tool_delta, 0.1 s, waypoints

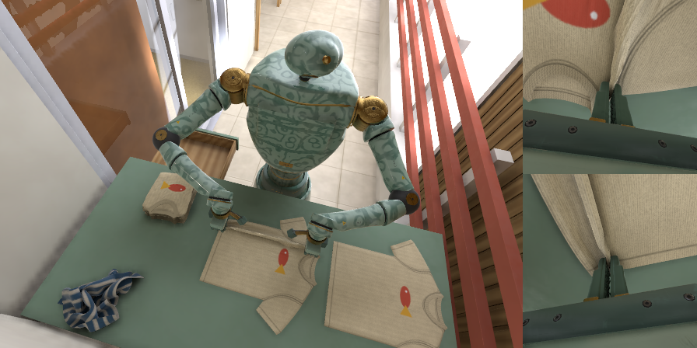R -94 996 448, 0 100 -1, -26 -1 -97, 4. L 229 997 366, 0 100 0, 26 0 97, 5. Base. Camera 1811, 4 82 57, 100 -5 0

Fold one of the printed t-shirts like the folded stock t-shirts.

R499500502499500500498 L500500502500500499497 B499500500
